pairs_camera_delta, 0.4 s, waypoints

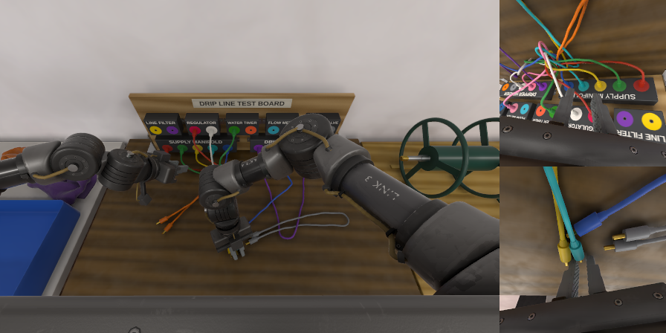R -36 273 675, 17 82 55, 90 -35 25, 14. L -222 -1 678, 32 -4 95, -88 -39 28, 28. Base. Head 0 54. Camera 725, 0 -58 -81

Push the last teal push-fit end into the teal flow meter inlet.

R: position x=-3 y=+0 z=+0 rotation rx=+0.1 ry=+0.0 rz=+0.1 grip=+24 | L: position x=+0 y=+0 z=+0 | base forward=+0 left=+0 turn_left=+0.0
